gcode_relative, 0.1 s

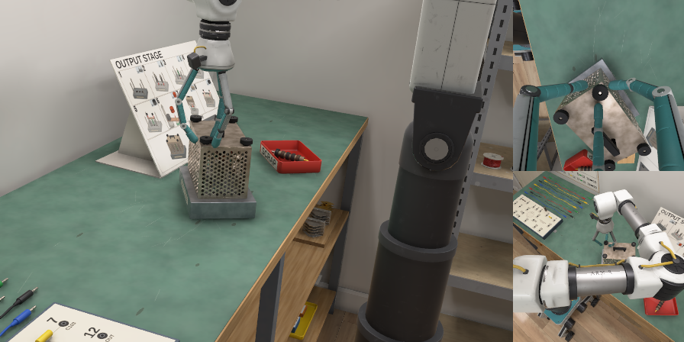R 444 -183 174, 0 0 -100, 83 -55 0, 38, tips 0 -26 199, 22 13 199, -22 13 199. Base. Camera 8 906 560, 27 -89 -36, -94 -32 9

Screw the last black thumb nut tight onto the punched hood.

G91 G1 X0.0 Y0.0 Z0.0 A0.0 B0.0 C11.9 S36.3
M100 (thumb) 0.0 2.2 -1.1
M100 (index) -3.6 -2.0 -1.0
M100 (middle) 4.2 -1.6 -1.0
